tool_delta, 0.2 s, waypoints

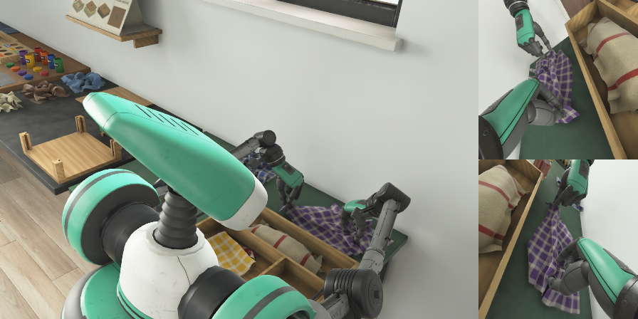R 366 831 980, 5 100 3, -48 0 87, 22, tips 15 21 124, 15 72 125, 6 43 74, -10 40 66, -22 39 60. L 192 834 1118, 2 100 3, -86 0 51, 0, tips 15 -38 126, 16 -52 126, 6 -45 63, -10 -43 56, -22 -42 51. Base. Camera 888, 2 52 85, 100 -5 0

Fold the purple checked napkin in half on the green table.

R501500507500498501499t500500500i500499500m500500500r500500500l500500500 L496498501501497498501t502479492i504518492m500500500r500501500l501501501 B500500500
